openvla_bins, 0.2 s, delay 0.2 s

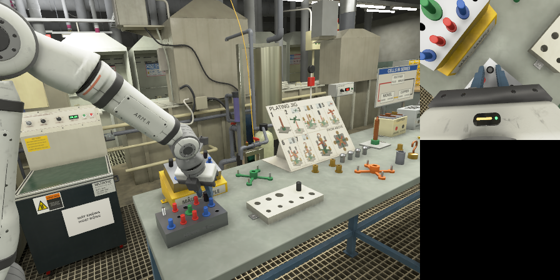R -15 165 722, 23 72 66, 94 1 -34, 25. Base. Camera 415, -9 -96 -26

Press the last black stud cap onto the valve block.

133 116 126 128 129 129 58 128 128 128
